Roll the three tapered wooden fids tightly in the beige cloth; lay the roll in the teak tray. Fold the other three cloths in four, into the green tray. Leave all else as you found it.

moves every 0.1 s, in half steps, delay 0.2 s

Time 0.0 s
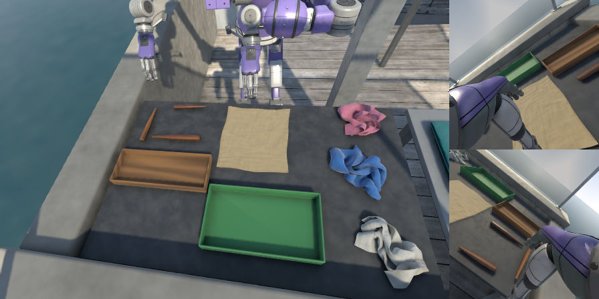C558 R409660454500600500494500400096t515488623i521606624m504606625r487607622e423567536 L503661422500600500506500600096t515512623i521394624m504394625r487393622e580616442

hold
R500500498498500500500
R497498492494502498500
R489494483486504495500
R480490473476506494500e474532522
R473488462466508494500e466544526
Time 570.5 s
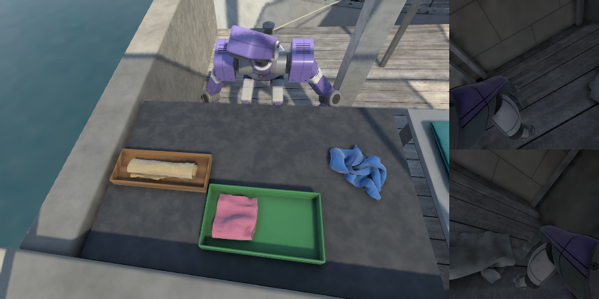C558 R459873451498600497445496416038t515520624i521573626m504573626r487574622e446777525 L570852424488599511514491599039t515480624i521426625m504426625r487426622e622766493

R500512500e500510498 L500512500e498514504
R500512500e500510498 L500510500e498514504
R500510500e500510498 L500510500e498512504
R500510500e500510500 L500512500e498512502
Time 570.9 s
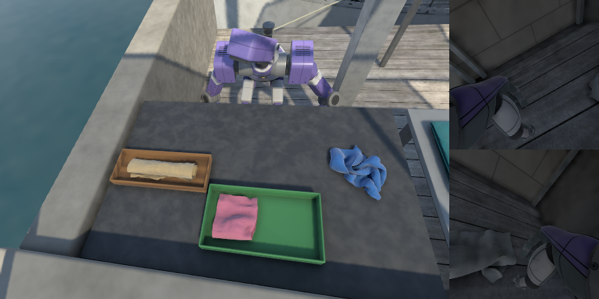C558 R459875451498600497445497417038t515520624i521573626m504573626r487574622e446779524 L570854424488599511514491599039t515480624i521426625m504426625r487426622e622769494

R500510500e500510500 L500512500e498512502
R502512500e500510498 L500510500e498512504
R500512500e500510498 L500510500e498512504
R500510500e502510498 L500510500e496512502
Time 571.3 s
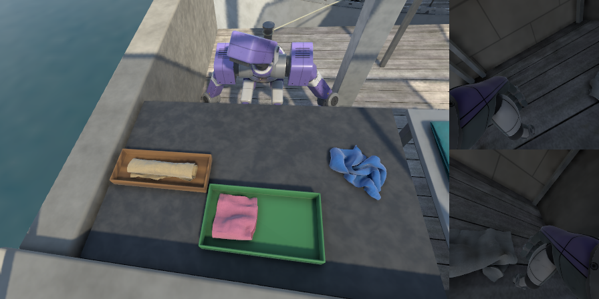C558 R459877451498600497445497417038t515520624i521573626m504573626r487574622e446781524 L570856424488599510514491599039t515480624i521426625m504426625r487426622e621771494

R500510500e502508500 L500510500e496510502
R500510500e500508498 L500510500e496510502
R500510500e500508498 L500510500e498510504
R500508500e500508500 L500510500e498510504
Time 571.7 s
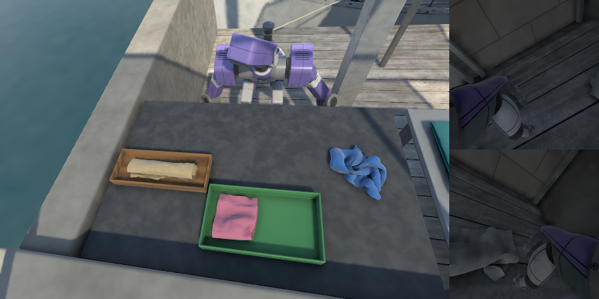C558 R459880452498600497445497417038t515520624i521573626m504573626r487574622e446783524 L570858424488599511514491599039t515480624i521426625m504426625r487426622e621774495

R500508500e502508500 L500510500e498510502
R500510500e502508498 L500510500e498510502
R500510500e500508498 L500508500e496508504
R500508500e500506498 L500508500e496508504
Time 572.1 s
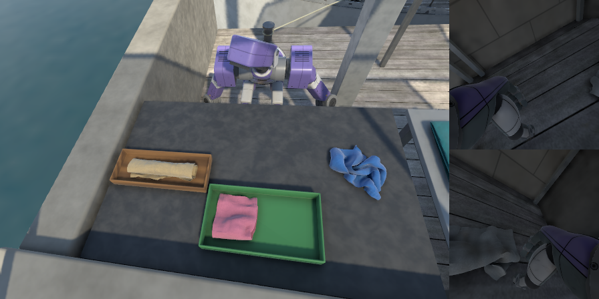C558 R459882451498600497445497416038t515520624i521573626m504573626r487574622e446785524 L570861424488599511514491599039t515480624i521426625m504426625r487426622e620776495

R500508500e500506498 L500508500e496508502
R500508500e502506498 L500508500e496508502
R500508500e502506498 L500508500e496508502
R498508500e502506500 L500508500e496508502
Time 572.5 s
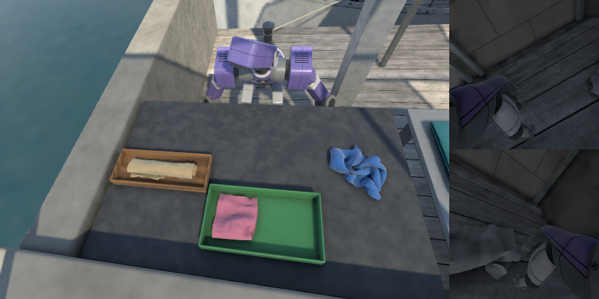C558 R459884451498600497445497416038t515520624i521573626m504573626r487574622e446786523 L570862424488599511514491599039t515480624i521426625m504426625r487426622e619778496

R500508500e502506498 L500506500e498508502
R500506500e500506498 L500506500e498506502
R500506500e500504498 L500506500e496506502
R500506500e502504498 L500506500e496506504
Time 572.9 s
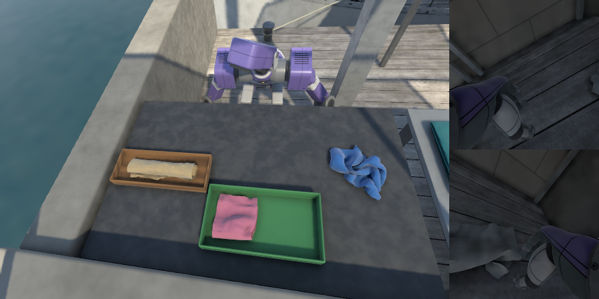C558 R459885451498600497445497417038t515520624i521573626m504573626r487574622e447788523 L570864424488599510514491599039t515480624i521426625m504426625r487426622e619779497

R502506500e502504498 L500506500e496506504
R500504498e502504500 L500506500e496506502
R500504498e502504500 L500506500e498506502
R500504500e500504500 L500504500e498506502
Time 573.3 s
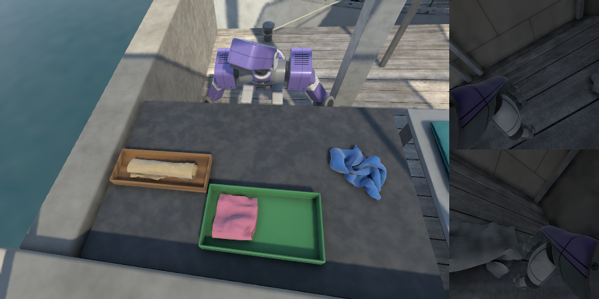C558 R459886451498600497445497417038t515520624i521573626m504573626r487574622e447788523 L570865424488599510514491599039t515480624i521426625m504426625r487426622e618781497

R500504502 L500504500
R500504500 L500504500
R500504500 L500504500
R500504500
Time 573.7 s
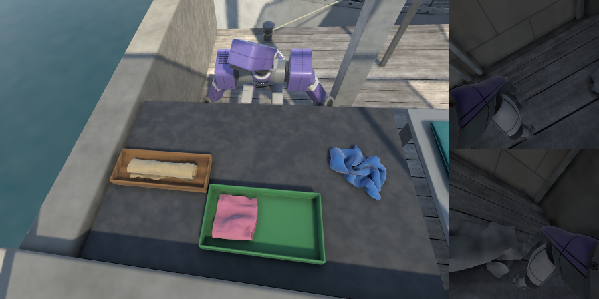C558 R459887451498600497445497417038t515520624i521573626m504573626r487574622e447789523 L570866424488599511514491599039t515480624i521426625m504426625r487426622e617782497

L500502500
R500502500 L500502500e494506506
Le493508508
hold
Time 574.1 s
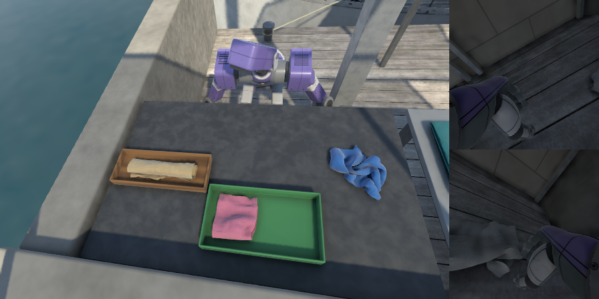C558 R459888451498600497445497416038t515520624i521573626m504573626r487574622e448789523 L570867424488599510514491599039t515480624i521426625m504426625r487426622e617782497

hold
L500502500
hold
hold
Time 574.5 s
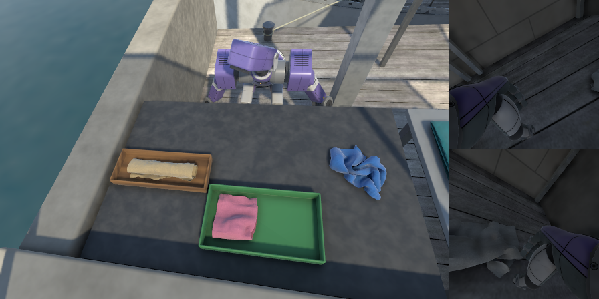C558 R459888451498600497445497417038t515520624i521573626m504573626r487574622e447790523 L570867424488599510514491599039t515480624i521426625m504426625r487426622e616783498

hold
R500502498
R502506496
R502510494500502500500
R502510494
R502508494500502500500
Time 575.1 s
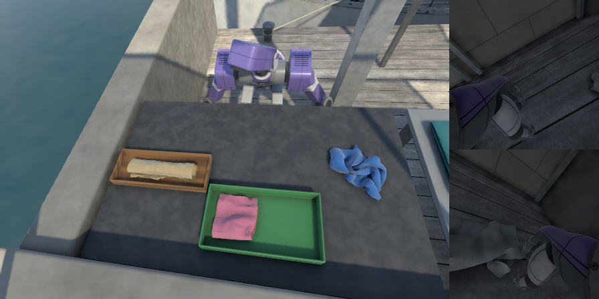C558 R459889451498600497445497416038t515520624i521573626m504573626r487574622e448790522 L570867424488599510514491599039t515480624i521426625m504426625r487426622e616783498

R504508494
R502510496500502500500
R502512496
R502510496
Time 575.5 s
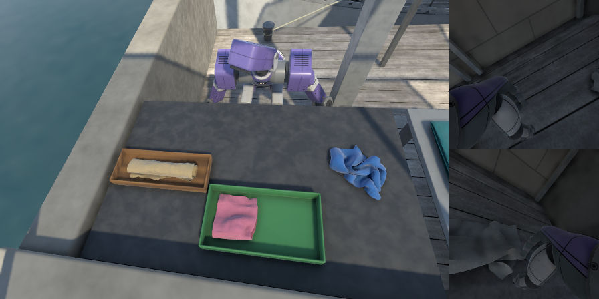C558 R460891450498600497444497417038t515520624i521573626m504573626r487574622e450791520 L570867424488599510514491599039t515480624i521426625m504426625r487426622e616783498

R502510494
R502510496500502500500
R502510496
R500510496500502500500
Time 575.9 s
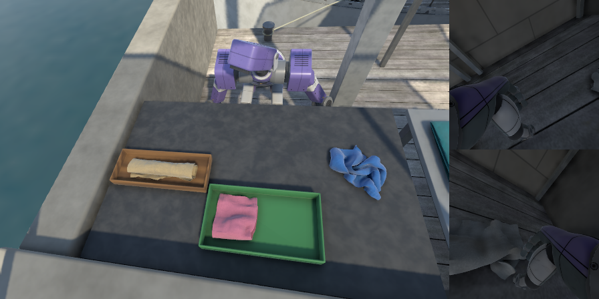C558 R460893449498600497443497418038t515520624i521573626m504573626r487574622e452792518 L570867424488599510514491599039t515480624i521426625m504426625r487426622e616783498

R500512494
R500512496
R500512498
R500510500
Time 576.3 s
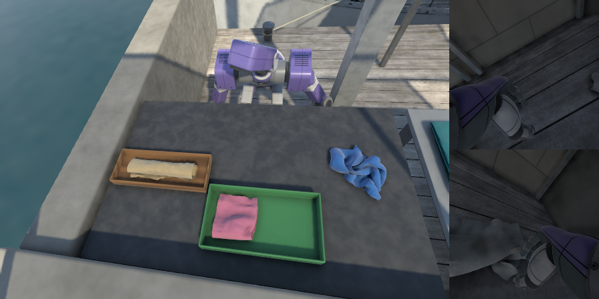C558 R460895448498600497442497418038t515520624i521573626m504573626r487574622e455793516 L570867424488599510514491599039t515480624i521426625m504426625r487426622e616783498

R502510500
R502512498
R500512498
R500510498
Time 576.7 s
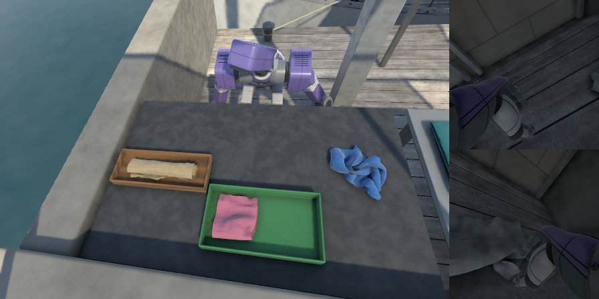C558 R461898448498600497442497418038t515520624i521573626m504573626r487574622e456794515 L570867424488599510514491599039t515480624i521426625m504426625r487426622e616783498

R500512500
R500512500
R500512500
R500510500
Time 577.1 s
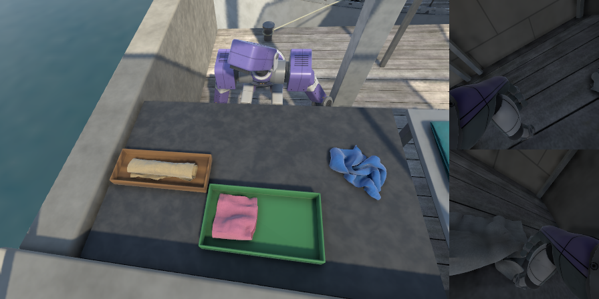C558 R461900447498600497442497418038t515520624i521573626m504573626r487574622e458794512 L570867424488599510514491599039t515480624i521426625m504426625r487426622e616783498

R500512500
R500512500
R500512500
R500512500
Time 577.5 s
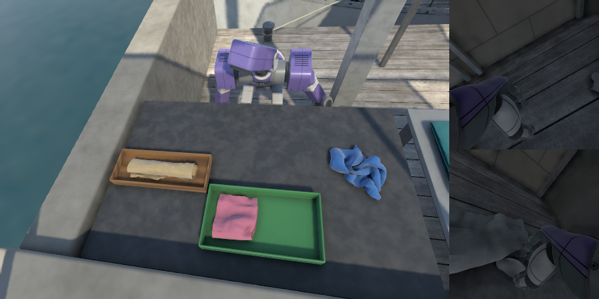C558 R461903447498600497442497418038t515520624i521573626m504573626r487574622e460795510 L570867424488599510514491599039t515480624i521426625m504426625r487426622e616783498

R500510498
R500510500
R500512500
R500510500
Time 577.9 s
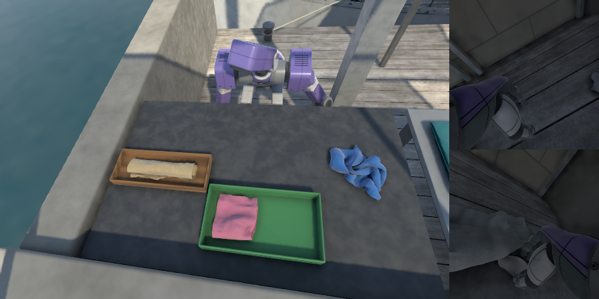C558 R461905447498600497442497418038t515520624i521573626m504573626r487574622e463795507 L570867424488599510514491599039t515480624i521426625m504426625r487426622e616783498

hold
hold
hold
R502506498t500501500i500499500m500499500r500499500
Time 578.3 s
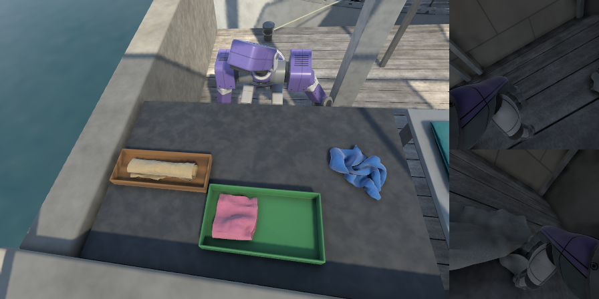C558 R461907447498600497442497418038t515520624i521573626m504573626r487574622e464795505 L570867424488599510514491599039t515480624i521426625m504426625r487426622e616783498

R504512496t500503500i500496500m500497500r500496500
R504508496i500497499m500498499r500493500
Rt501514497i500492498m500496498r500493500
Rt503525494i500487497m500494498
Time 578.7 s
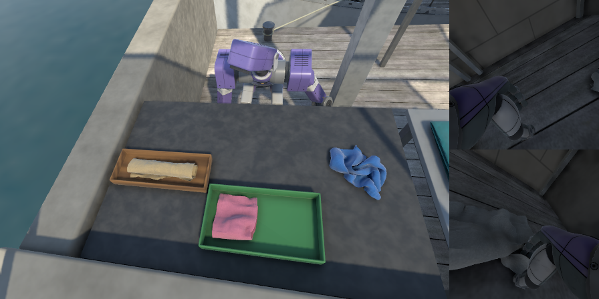C558 R461908447498600497442496418037t515520624i521572626m504572626r487573622e466795502 L570867424488599510514491599039t515480624i521426625m504426625r487426622e616783498

Rt504532490i500484496m500492498
Ri500487496m500493498r500498500
Rt501507498i500494498m500495499r500496500
Rt500498502i500498500m500498501r500495500
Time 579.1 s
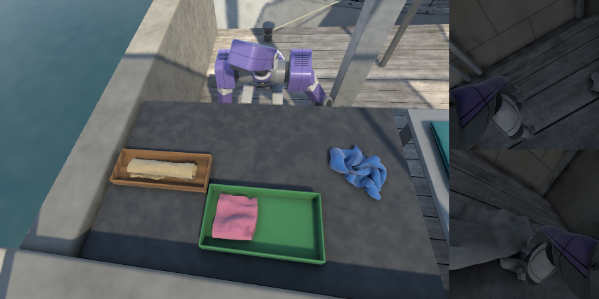C558 R461908447498600498442497418007t516541620i521560623m504566623r487566622e467795502 L570867424488599510514491599039t515480624i521426625m504426625r487426622e616783498

Rt499494504i500499501m500500502r500495500
Rt499494503i500500501r500498500
Rt499491503i500503501m500502501r500502500
Rt499489503i500507502m500503501r500505500
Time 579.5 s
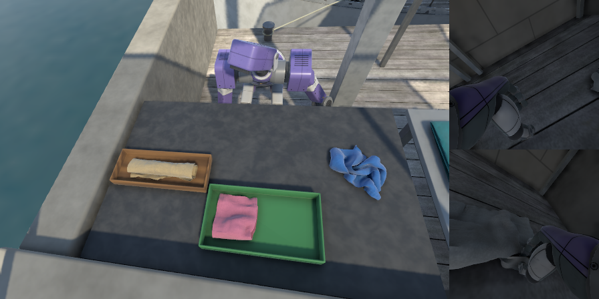C558 R461908447498600497442497418003t516542620i521558623m504562624r487561622e467795502 L570867424488599510514491599039t515480624i521426625m504426625r487426622e616783498

Rt499489503i500508502m500504501r500506500
Rt499490502i500508502
Rt500490501i500507501
Rt500490501i500506501
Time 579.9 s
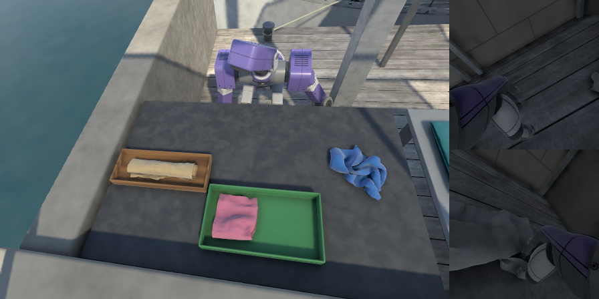C558 R461908447498600497442496418013t515535623i521561624m504564625r487564622e467795502 L570867424488599510514491599039t515480624i521426625m504426625r487426622e616783498

hold
Rt500501501i500499500m500499500r500495500
Rt501514497i500492498m500496499r500494500
Rt503525492i500486496m500492497
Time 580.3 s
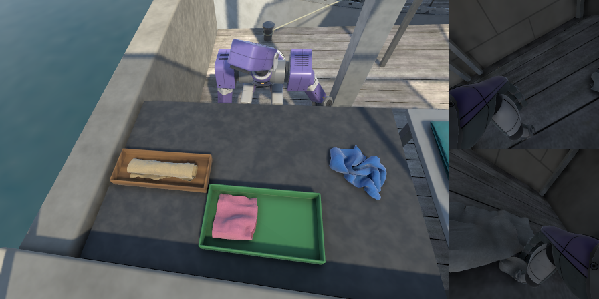C558 R461908447498600497442496418023t515528623i521566625m504566625r487567622e466795502 L570867424488599510514491599039t515480624i521426625m504426625r487426622e616783498

Rt504529488i499484494m500491496
Rt502520491i499488496m500493498r500497499
hold
Ri500489496m501496499
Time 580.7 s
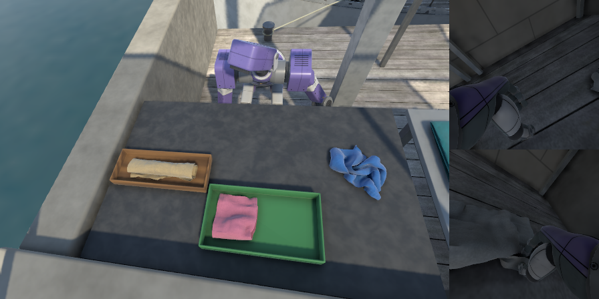C558 R461908447498600497442497418000t516544620i521558623m504560623r487561622e467795502 L570867424488599510514491599039t515480624i521426625m504426625r487426622e616783498

Rt502517493i500487496m501495499r500498500
Rt502517492r500497500
Ri500486495m500494498
Rt502519491i499485495m500493498r500497500
hold
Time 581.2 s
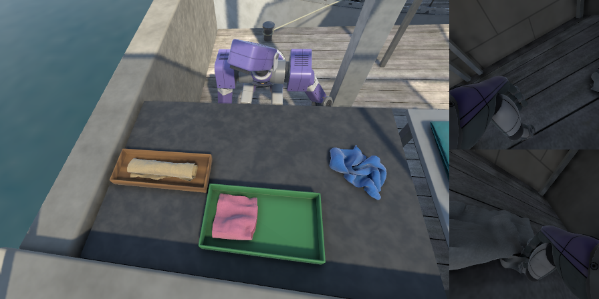C558 R461908447498600497442497418000t517544621i521558624m505558624r487558621e467795502 L570867424488599510514491599039t515480624i521426625m504426625r487426622e616783498

hold
Rt502521490i500484494m500494497r500498500
Rm500493497
hold
Rr500499500
Rt502522489i499484493
hold
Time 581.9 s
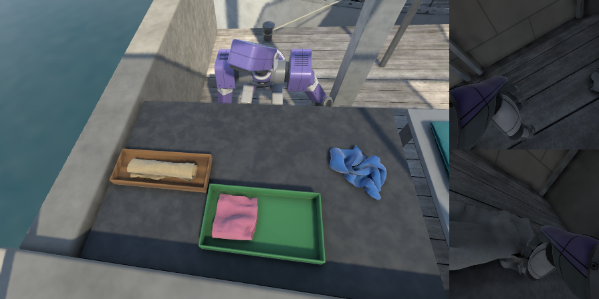C558 R461908447498600497442496418000t517544621i521557625m504556624r487553621e466795502 L570867424488599510514491599039t515480624i521426625m504426625r487426622e616783498

hold
R500490502
R498474506
R493460508
R493452510
R491448511e452486551
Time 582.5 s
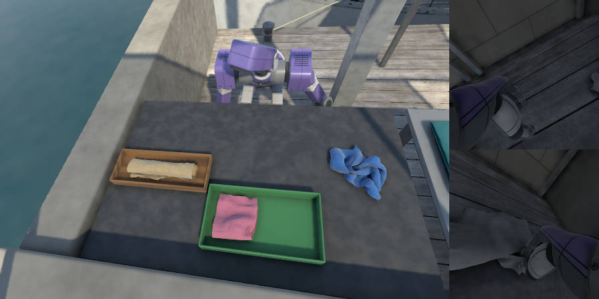C558 R461905448498600497442497418000t517544621i521557625m504556624r487553621e464795507 L570867424488599510514491599039t515480624i521426625m504426625r487426622e616783498

R491448513e453482545
R489450515500498500500e455482541
R487450515500496500500
R485450515498492500500
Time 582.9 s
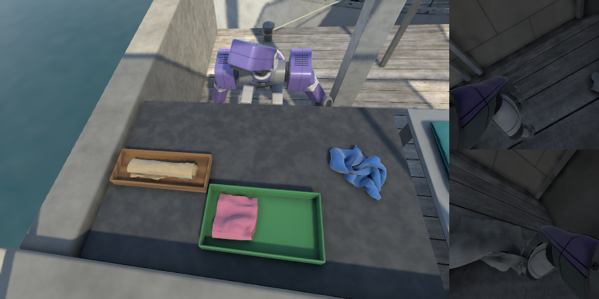C558 R459895450498600498442497418000t517544621i521557625m504556624r487553621e454793518 L570867424488599510514491599039t515480624i521426625m504426625r487426622e616783498

R485452517498490500500
R483454519500488500500i499483493
R481456517500486498500
R485466513500488498500
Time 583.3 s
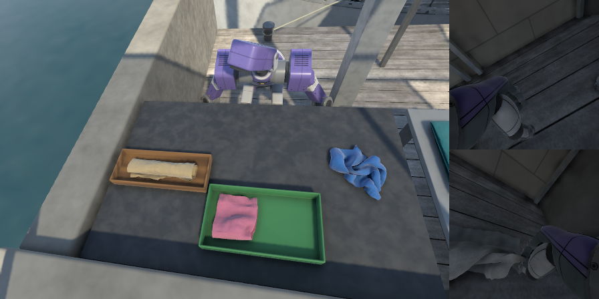C558 R456883454498600497447496415000t516544621i521557625m504556624r487553621e444788527 L570867424488599510514491599039t515480624i521426625m504426625r487426622e616783498

R489478509500492500500m500493497r500499500
R496490506
hold
hold
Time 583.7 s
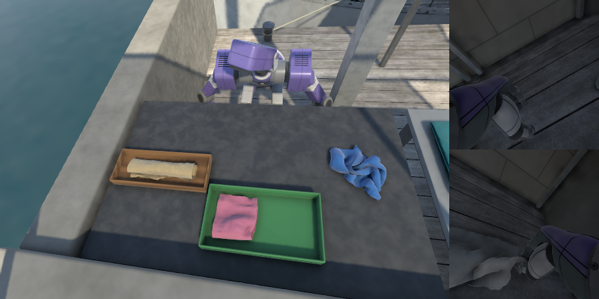C558 R453876457499600497454496411000t516544621i520557625m504555624r487552621e436782531 L570867424488599510514491599039t515480624i521426625m504426625r487426622e616783498

Rt503523489
hold
hold
Ri500482493m501493497
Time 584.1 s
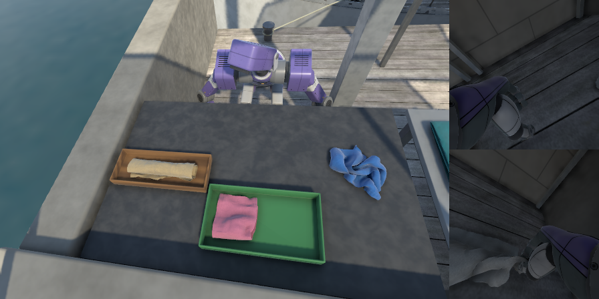C558 R453876457499600497454496411000t516544622i520557625m503555624r487552621e436782531 L570867424488599510514491599039t515480624i521426625m504426625r487426622e616783498

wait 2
Rr500499500
Ri501482492 L500498500
Rm501492496
R500498500
hold
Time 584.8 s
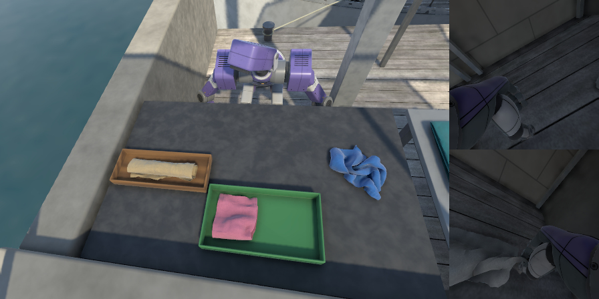C558 R453876457499600497454496411000t516544622i519557625m504555625r487551621e436782531 L570867424488599510514491599039t515480624i521426625m504426625r487426622e616783498

R500498500 L500498500
R500498500e508500507
Re509500509 L500498500e494500506
R500498502 L500498500
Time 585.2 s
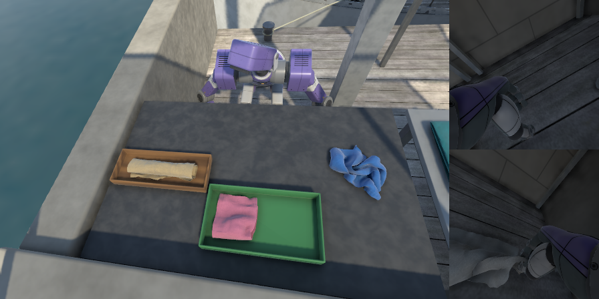C558 R453876456499600497454496411000t517544622i521557625m505555625r487551621e436781531 L570867424488599510514491599039t515480624i521426625m504426625r487426622e616783498

L500498500
R500496500 L500496500
Re506500504
R500496500 L500496500
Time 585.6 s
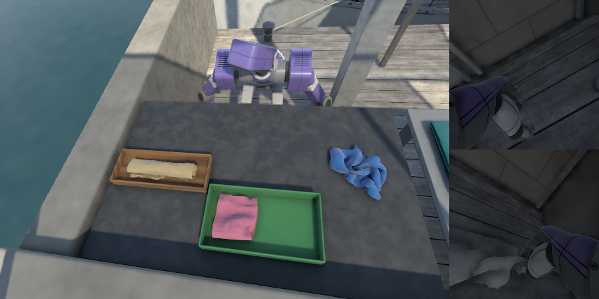C558 R453875457499600497454496411000t517544622i521557625m505555625r487551621e437781532 L570866424488599511514491599039t515480624i521426625m504426625r487426622e616783499

hold
R500496500e506500504 L500496500
R500496500e506498506 L502496500
R500496500e506498504 L502496500
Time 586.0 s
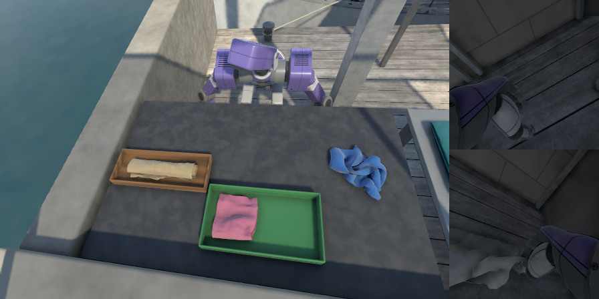C558 R453875457499600497454496411000t517544622i521557625m505555625r487551621e437781533 L569865424488599510514491599039t515480624i521426625m504426625r487426622e616782499

R500496500e504498502 L500496500
R500496500e502498504
R500496500e502498504 L500496500e496502506
R500494500e504498504 L500494500e496500506
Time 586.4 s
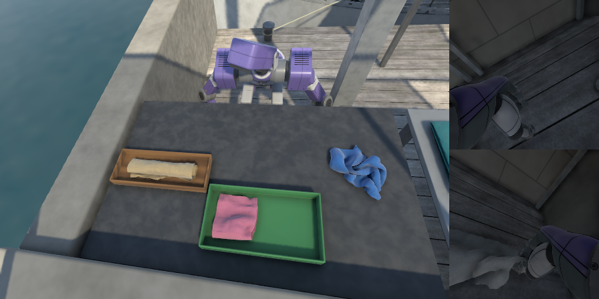C558 R453874457499600497454497411000t517544622i521557625m505555625r487551621e439781534 L570864424488599510514491599039t515480624i521426625m504426625r487426622e616782499

R500494500e504496504 L500494502e498498504
R500494500e504496502 L500494500e500496502
R500494500e504498502 L500494500
R500494500e504498502 L500494498
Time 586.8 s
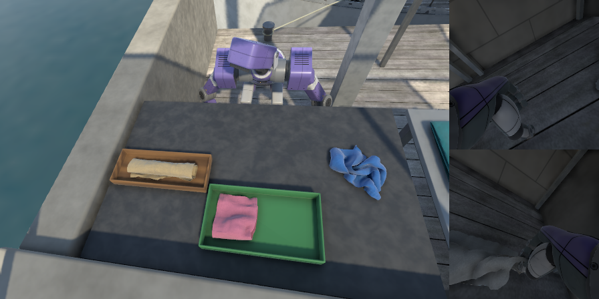C558 R453873457499600497454496411000t517544622i521557625m505555625r487551621e439780535 L570863424488599510514491599039t515480624i521426625m504426625r487426622e615781500

R500494500e504498502 L500494500
R500494500e502496502 L500494500
R500494500e504496502 L500494500
R500494500e504496504 L500492498
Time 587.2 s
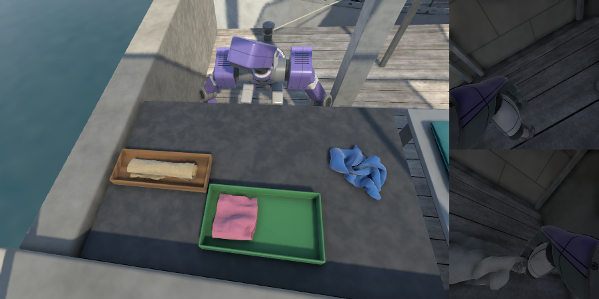C558 R453872457498600497454496411000t517544622i521557625m505555625r487551621e440780535 L570862424488599510514491599039t515480624i521426625m504426625r487426622e616780500

R500494500e504496504 L500492500
R500492500e502496504 L500494500
R500492500e502496504 L500494500
R500492500e504496502 L500492500
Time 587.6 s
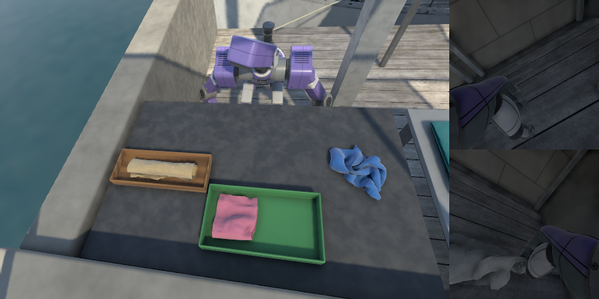C558 R453870457499600497454496411000t517544622i521557625m505555625r487551621e440779536 L570861424488599510514491599039t515480624i521426625m504426625r487426622e616779500

R500492500e504494502 L500492500
R500494500e504494502 L500494500e494496506
R500494500e504496502 L500494500
R500492500e504496504 L500492502
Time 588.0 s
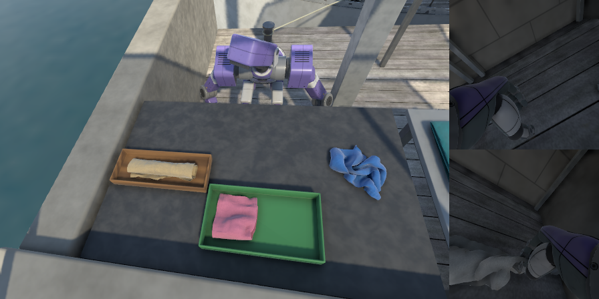C558 R453869457499600497454496411000t517544622i521557625m505555625r487551621e441778537 L570859424488599510514491599039t515480624i521426625m504426625r487426622e616778500

R500490500e504494504 L500490500
R500490500e504494502 L500490500
R500492500e504494502 L500492500
R500492500e504494502 L500492500
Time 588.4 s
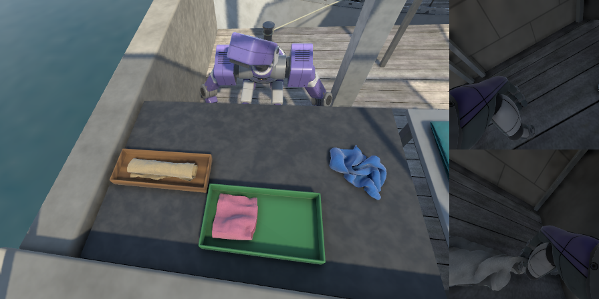C558 R453867457499600497454497411000t517544622i521557625m505555625r487551621e442776538 L570857424488599510514491599039t515480624i521426625m504426625r487426622e615777501

R500490500e502494502 L500492500
R500490500e502494502 L500492500
R500490500e504494504 L500490500
R500492500e504494502 L500490500
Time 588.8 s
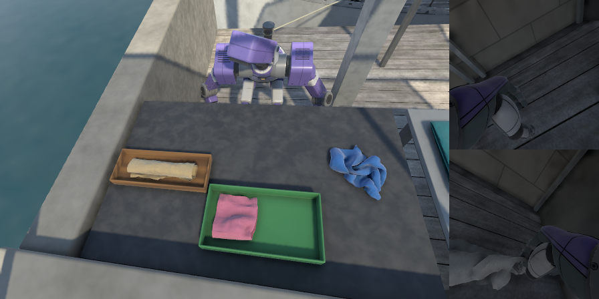C558 R453865457499600497454496411000t517544622i521557625m505555625r487551621e442775538 L570856424488599510514491599039t515480624i521426625m504426625r487426622e615775501

R500492500e504492502 L500490500
R500490500e504492502 L500490500
R500490500e504492504 L500492500e494494506
R500490500e504492502 L500492500e494496506
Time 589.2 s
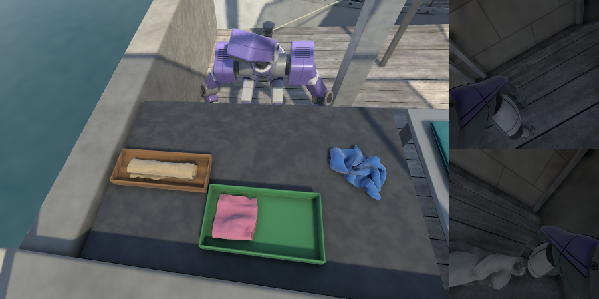C558 R453863456499600497454496411000t517544622i521557625m505555625r487551621e443774539 L570853424488599510514491599039t515480624i521426625m504426625r487426622e615774501

R500490500e504492502 L500490500e496492504
R500490500e504492502 L500488500e500492500
R500490500e504492502 L500490500e500492500
R500490500e504492502 L500490500e498492500
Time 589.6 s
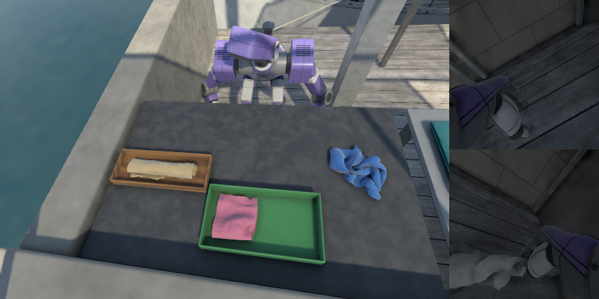C558 R453861456499600497454496411000t517544622i521557625m505555625r487551621e444772539 L570851424488599510514491599039t515480624i521426625m504426625r487426622e615772502

R500490500e504492502 L500490500e498490502
R500490500e504492502 L500488500e498490500
R500488500e504492502 L500490500e498490500
R498488500e504490504 L498488500e498490500
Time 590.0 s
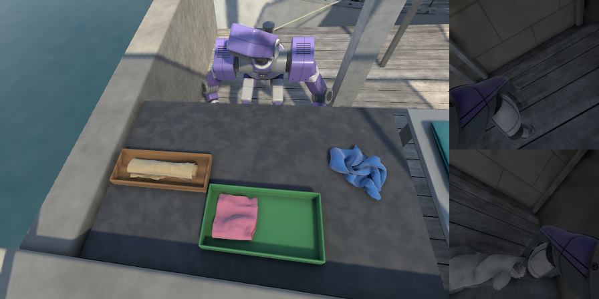C558 R453859456499600497454496411000t517544622i521557625m505555625r487551621e445770540 L570849424488599510514491599039t515480624i521426625m504426625r487426622e614770502

R500488500e504490502 L498488500e498490500
R500490500e504492502 L500488498e498490500
R500490500e506492502 L502490498e498490500
R500490500e506490502 L500490500e498490502
